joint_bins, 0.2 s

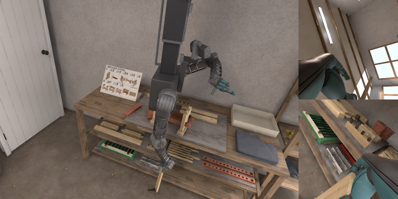R joints -7 3 -34 37 62 -40 -131, 94 -73 339, 0 -1 -100, -37 93 -1, 34, tips 15 14 124, 15 81 125, 6 45 62, -10 43 55. L joints 120 14 -95 110 -33 -27 84, 391 -264 1349, 69 -72 0, 64 61 -47, 22, tips 16 -21 124, 15 -72 125, 7 -43 74, -10 -40 66. Torso joints 308. Base. Camera 114 -1247 1811, -15 84 -52, 97 24 9

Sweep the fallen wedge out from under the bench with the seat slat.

126 129 124 130 124 126 126 51 128 128 128 128 128 128 128 128 128 128 128 128 128 128 128 128 128 128 128 58 128 128 128 128 128 128 128 128 128 128 128 128 128 128 128 128
